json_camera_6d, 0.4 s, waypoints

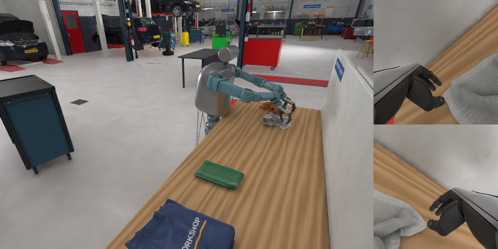R 785 -24 1672, 8 91 40, 64 25 -72, 23, tips 13 28 122, 25 65 127, 2 66 127. L 900 -114 1845, 10 90 42, -91 -9 40, 28, tips 12 -25 123, 25 -68 128, 1 -68 127. Base. Camera 1623, -3 -89 -45
{"right": {"position": [0.785, -0.024, 1.672], "rotation": [0.760, -0.314, 0.569, 0.645, 0.254, -0.721], "gripper": 0.023, "thumb": [0.013, 0.028, 0.122], "index": [0.025, 0.065, 0.127], "middle": [0.002, 0.066, 0.127]}, "left": {"position": [0.900, -0.114, 1.845], "rotation": [-0.399, 0.427, -0.811, -0.911, -0.086, 0.403], "gripper": 0.028, "thumb": [0.012, -0.025, 0.123], "index": [0.025, -0.068, 0.128], "middle": [0.001, -0.068, 0.127]}, "base": [0.000, 0.000, 0.000]}

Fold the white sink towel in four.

{"right": {"position": [0.786, -0.016, 1.688], "rotation": [0.883, -0.235, 0.406, 0.466, 0.338, -0.818], "gripper": 0.042, "thumb": [0.014, 0.019, 0.124], "index": [0.022, 0.075, 0.127], "middle": [0.004, 0.074, 0.126]}, "left": {"position": [0.899, -0.101, 1.851], "rotation": [-0.354, 0.432, -0.830, -0.933, -0.098, 0.347], "gripper": 0.042, "thumb": [0.014, -0.019, 0.124], "index": [0.022, -0.074, 0.126], "middle": [0.004, -0.075, 0.126]}, "base": [0.000, 0.000, 0.000]}
